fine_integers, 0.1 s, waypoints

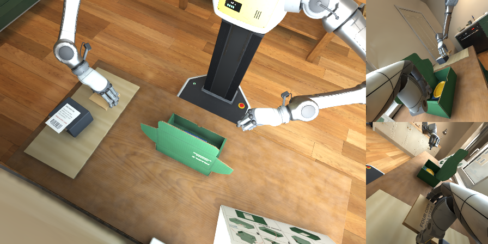R 622 -354 110, 1 3 -100, 8 100 3, 85, tips 10 -4 133, 25 96 135, 7 99 135, -11 97 131. L 502 187 161, 29 -41 -87, -50 71 -50, 0, tips 22 -47 87, 19 -51 134, 7 -47 81, -11 -43 71. Base. Camera 1013 119 989, -44 -14 -88, -45 89 9
62248,-35394,10985,1278,31321,527,8516,974,-378,13338,2543,9649,13506,657,9866,13532,-1078,9670,13122,50154,18712,16115,-8758,27589,-7339,0,2245,-4746,8688,1911,-5109,13437,652,-4681,8069,-1058,-4337,7103,0,0,0

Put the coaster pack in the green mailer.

62221,-35399,12014,1282,31370,512,7025,873,1423,13451,2467,8332,13506,661,9802,13525,-1098,9294,13128,50194,18722,16095,-8764,27593,-7340,0,2248,-4765,8658,1873,-5172,13404,701,-4666,8083,-1056,-4338,7095,2,1,2
